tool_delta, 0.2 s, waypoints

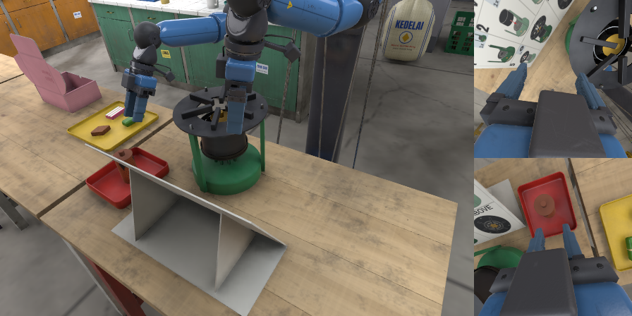R -335 452 752, -34 87 -36, -73 0 68, 36. L -21 326 527, -15 99 2, 11 0 99, 94. Base. Camera 639, -4 65 76, 100 7 0

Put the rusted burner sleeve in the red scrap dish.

done
